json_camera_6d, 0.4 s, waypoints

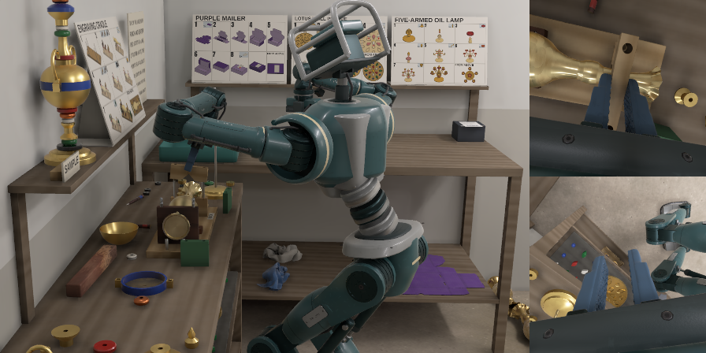R 131 -146 2399, 1 97 25, 85 12 -51, 23. L -221 -31 2066, -35 91 24, 3 -25 97, 15. Base. Camera 1420, 1 -97 -25
{"right": {"position": [0.131, -0.146, 2.399], "rotation": [0.524, -0.216, 0.824, 0.851, 0.124, -0.509], "gripper": 0.023}, "left": {"position": [-0.221, -0.031, 2.066], "rotation": [-0.938, -0.342, -0.055, 0.033, -0.247, 0.969], "gripper": 0.015}, "base": [0.000, 0.000, 0.000]}

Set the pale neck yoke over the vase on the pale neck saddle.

{"right": {"position": [0.131, -0.145, 2.399], "rotation": [0.524, -0.216, 0.824, 0.851, 0.124, -0.510], "gripper": 0.023}, "left": {"position": [-0.221, 0.009, 2.077], "rotation": [-0.939, -0.339, -0.061, 0.027, -0.250, 0.968], "gripper": 0.000}, "base": [0.000, 0.000, 0.000]}
